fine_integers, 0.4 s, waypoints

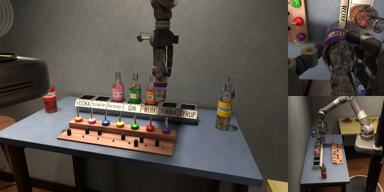R 615 -155 235, 1 1 -100, 95 30 1, 51, tips 0 -33 175, 30 25 176, 0 41 179, -30 27 177. Camera -139 -516 406, 82 48 -31, 51 -86 1
61528,-15492,23526,18584,25280,184,5108,0,-3346,17545,3034,2534,17640,0,4092,17880,-3034,2671,17686

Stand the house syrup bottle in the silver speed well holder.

71984,-25155,20611,18503,25130,308,3642,0,-1354,16951,3034,2069,17520,0,1879,17375,-3034,1928,17486
